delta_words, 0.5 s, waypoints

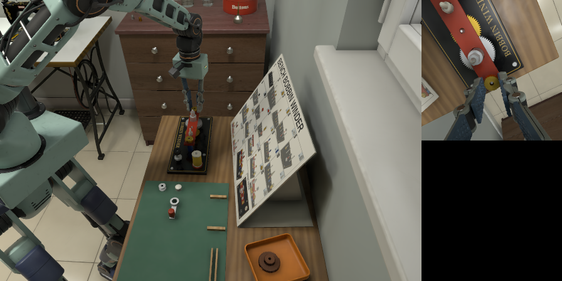R -81 636 888, 0 100 0, -95 0 31, 24. Base. Camera 1512, -3 67 74, 100 4 0

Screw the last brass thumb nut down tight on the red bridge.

R cw 63 close 11 B500500500
